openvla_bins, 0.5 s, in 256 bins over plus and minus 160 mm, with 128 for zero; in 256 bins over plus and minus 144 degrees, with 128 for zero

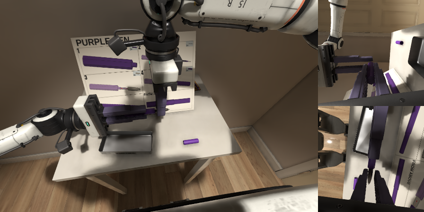R 5 8 380, 0 69 72, -13 -71 69, 18. L -50 19 378, 99 -10 9, 2 76 65, 15. Base. Head -8 50. Camera 433, 0 -64 -77

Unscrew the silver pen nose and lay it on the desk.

128 128 129 122 129 127 36 128 128 128 181 122 133 17 128 128 128 128 128
